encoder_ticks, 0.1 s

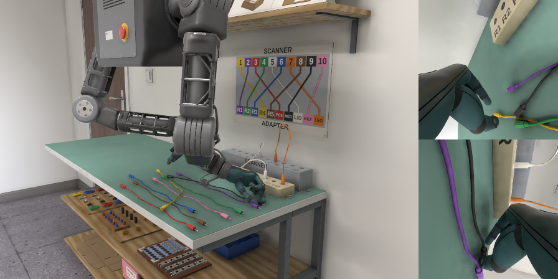R joints -14 10 -45 87 -65 -87 44, 298 -203 11, -3 -82 -57, 100 -4 1, 12, tips 14 28 125, 15 65 125, 7 43 74, -10 40 66. L joints -24 13 -41 110 -56 -103 53, 220 213 72, -31 57 -76, -88 -47 0, 12, tips 15 -28 124, 15 -66 126, 6 -43 74, -10 -40 66. Torso joints 526. Base. Camera -510 -971 444, 60 77 -20, 79 -61 0
1888,2164,1533,3043,1303,1057,2543,12,14,28,125,15,65,125,7,43,74,-10,40,66,1774,2195,1583,3305,1414,873,2652,12,15,-28,124,15,-66,126,6,-43,74,-10,-40,66,526,0,0,2048

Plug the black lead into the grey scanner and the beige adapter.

1881,2166,1531,3045,1301,1057,2548,3,15,34,125,15,60,125,7,43,74,-10,40,66,1773,2195,1582,3306,1413,873,2652,11,15,-28,125,15,-66,126,6,-43,75,-10,-40,65,526,0,0,2048
